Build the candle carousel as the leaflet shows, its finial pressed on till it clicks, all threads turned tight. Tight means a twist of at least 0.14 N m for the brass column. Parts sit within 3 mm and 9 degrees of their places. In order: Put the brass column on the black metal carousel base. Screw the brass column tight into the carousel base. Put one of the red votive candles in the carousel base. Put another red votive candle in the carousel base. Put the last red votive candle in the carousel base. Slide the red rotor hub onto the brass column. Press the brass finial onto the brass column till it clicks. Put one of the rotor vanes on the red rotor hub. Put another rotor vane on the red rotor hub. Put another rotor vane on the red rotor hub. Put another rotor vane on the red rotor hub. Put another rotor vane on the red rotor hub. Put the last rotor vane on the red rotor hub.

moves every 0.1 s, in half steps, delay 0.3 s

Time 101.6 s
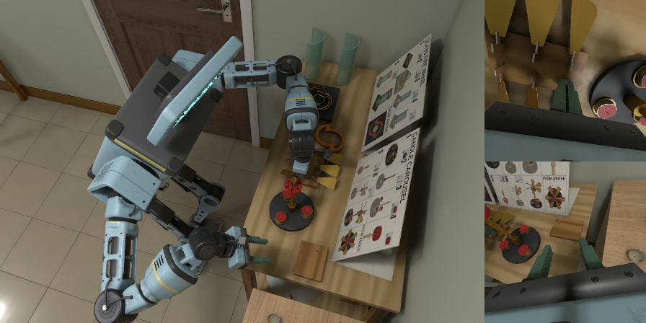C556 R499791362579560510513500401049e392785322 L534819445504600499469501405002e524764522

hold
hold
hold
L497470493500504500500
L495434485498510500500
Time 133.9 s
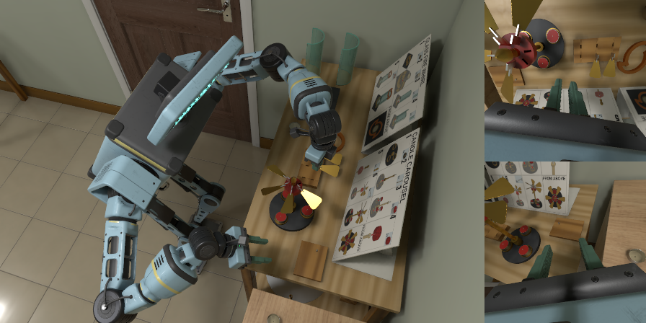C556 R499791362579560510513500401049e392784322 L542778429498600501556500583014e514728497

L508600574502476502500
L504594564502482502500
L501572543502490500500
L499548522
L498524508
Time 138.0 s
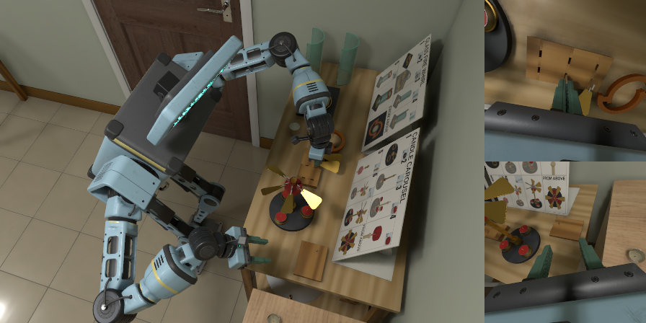C556 R499791362579560510513500401049e392784322 L547814455503600499532500595002e521740526

L495474493500498500500
L489444483500492500500
L478416469500480500500
L468404458500470502500
L460398448502466502500
L457400443502466502500e475444447
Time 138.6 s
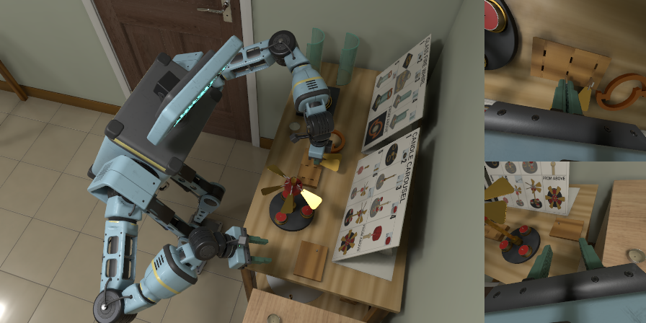C556 R499791362579560510513500401049e392784322 L546809454503600499529500596002e520737525

L456404439502466502500e470444442
L453408434500464502500e474462441
L451420432500466502500e480480440
L453434436500472502500
L463458447500482500500
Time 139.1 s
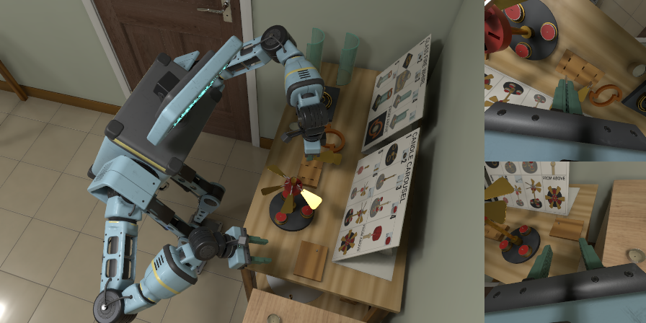C556 R499791362579560510513500401049e392784322 L535780438501600500496500600002e513722511

L472480461500492500500
L486494481
L495498495
L500500500
hold
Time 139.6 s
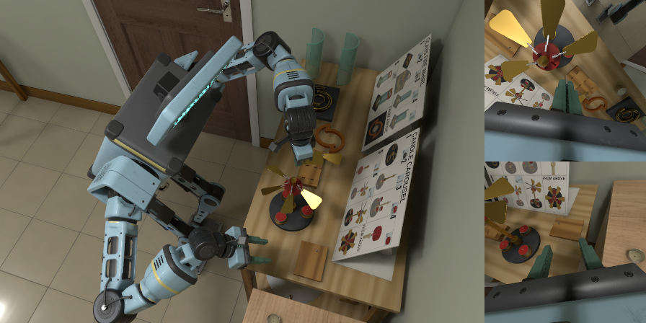C556 R499791362579560510513500401049e392784322 L525768425500600501478500598002e509719500

L501502494
L508512473
L513524450500498498500
L513532452
L509532467
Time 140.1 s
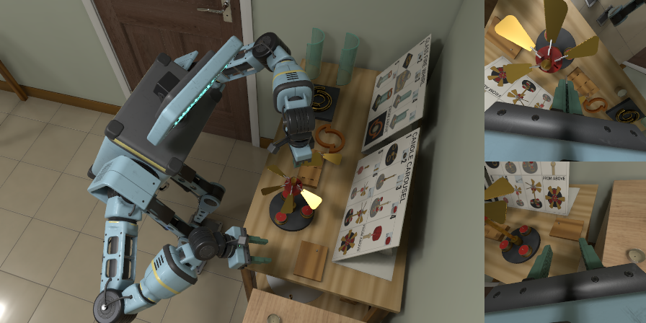C556 R499791362579560510513500401049e392784322 L524767424500600500478500598002e508719499

L505520487
L503508497498500500500
hold
hold
hold
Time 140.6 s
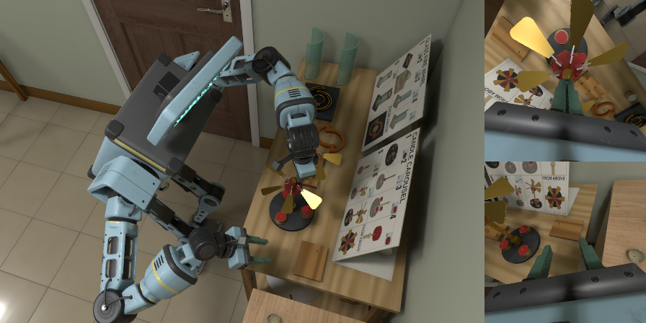C556 R499791362579560510513500401049e392784322 L527774414501600501477500597002e508724489

L498504500
L498508500
L500510500
L500510500
L500510500500502500500
L500510500500504500500
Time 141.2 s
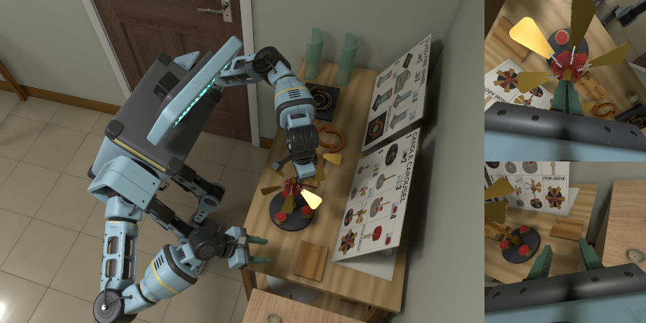C556 R499791362579560510513500401049e392784322 L527775414501600500477500597002e508724489

L500510500
L500510500500502500500
L500508500
hold
hold
